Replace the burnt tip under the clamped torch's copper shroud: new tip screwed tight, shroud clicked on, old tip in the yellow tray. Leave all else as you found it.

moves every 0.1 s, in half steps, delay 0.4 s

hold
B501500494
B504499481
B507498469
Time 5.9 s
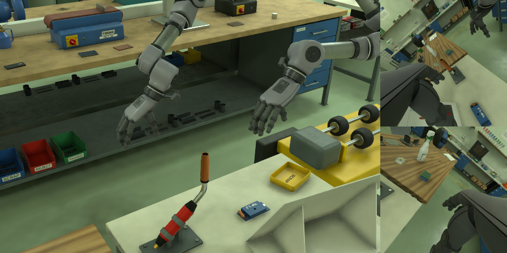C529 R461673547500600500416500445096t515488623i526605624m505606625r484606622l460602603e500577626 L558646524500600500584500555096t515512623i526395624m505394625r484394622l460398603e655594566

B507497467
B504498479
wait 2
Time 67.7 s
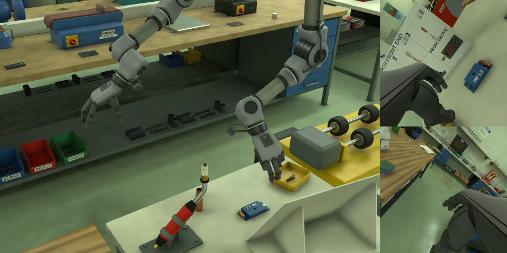C529 R426669568490599500408490462096t515488623i526605624m505606625r484606622l460602603e490579639 L563702539524597508468500595047t515484624i523422625m505422625r489460566l473462559e603620603

R485496510501502502500 L472502470495510521500
L489502488496506514500
hold
hold
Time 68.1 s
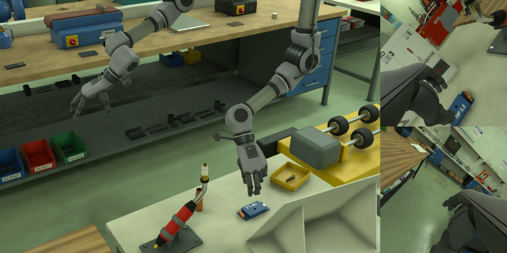C529 R416666575485599500407486466096t515488623i526605624m505606625r484606622l460602603e489584644 L544703520508600502478500597047t515484624i523422625m505422625r489460566l473462559e593621590

L498500501
hold
R500510500e497506499 L500510500e500510500
R500526500e497522499 L500526500e502526499
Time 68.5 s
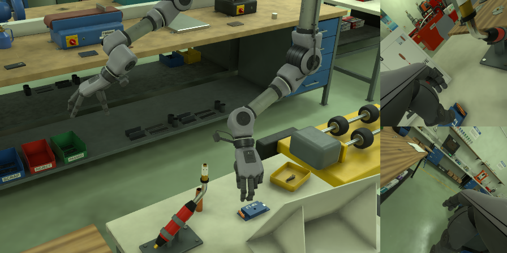C529 R415666576485599500407485467096t515488623i526605624m505606625r484606622l460602603e488583644 L541703517500600500481500598047t515484624i523422625m505422625r489460566l473462559e594621589

R500542500e491524496 L500540500e500538500
R500548500e491530496 L500546500e500544500
R497542499e500542500 L500542500e503544501
R499532498e509550504 L500532500e503536501
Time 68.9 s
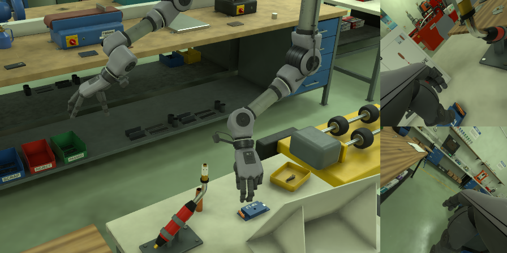C529 R415668576484599500407485467096t515488623i526605624m505606625r484606622l460602603e488585643 L541706517500600500481500598047t515484624i523422625m505422625r489460566l473462559e594624589

R500518500e507532505 L500516500e503520501
L500504500
hold
hold
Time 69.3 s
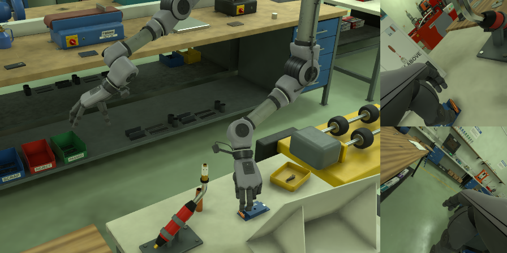C529 R414677576484599500407485467096t515488623i526605624m505606625r484606622l460602603e487591643 L541715517500600500481500598047t515484624i523422625m505422625r489460566l473462559e594631589

hold
R500500500 L500518500497500499500
L500534500496500497500
L499536503496500497500
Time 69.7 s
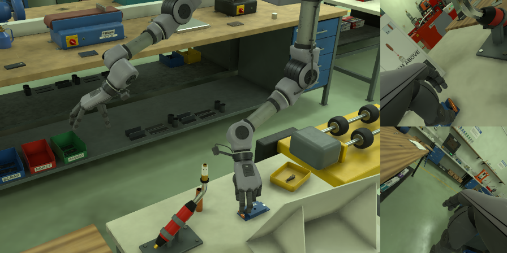C529 R414678576484599500407485467096t515488623i526605624m505606625r484606622l460602603e488595643 L541716517500600500481500598047t515484624i523422625m505422625r489460566l473462559e594634589

L500528500
L500522500497500499500
L500514500
L501508502498500501500
